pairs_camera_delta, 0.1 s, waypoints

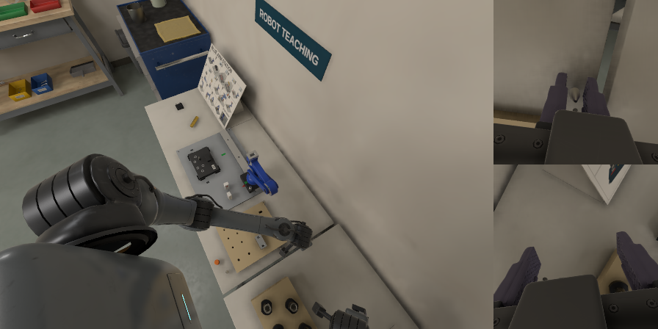R 316 479 558, 47 57 67, -36 82 -44, 94. L 232 320 869, 23 36 91, 49 77 -42, 22. Base. Head 61 61. Camera 1693, 0 -48 -88

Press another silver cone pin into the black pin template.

R: position x=+0 y=+0 z=+0 rotation rx=-0.2 ry=-0.4 rz=-0.2 | L: position x=+0 y=+0 z=-1 rotation rx=+0.3 ry=-0.3 rz=-0.8 grip=-22 | base forward=+0 left=+0 turn_left=+0.0 | head pan=-0.1 tilt=+0.0
